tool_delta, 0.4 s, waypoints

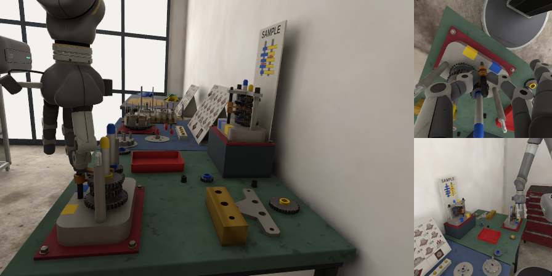R -235 174 447, -2 100 2, -66 -3 75, 12, tips 0 -18 175, 30 95 176, 0 17 178, -30 95 176. Base. Camera 300, 2 25 97, 100 -8 0

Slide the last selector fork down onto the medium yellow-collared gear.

R500500504500500495489t500521491i500500500m500465482r500500500 B500500500
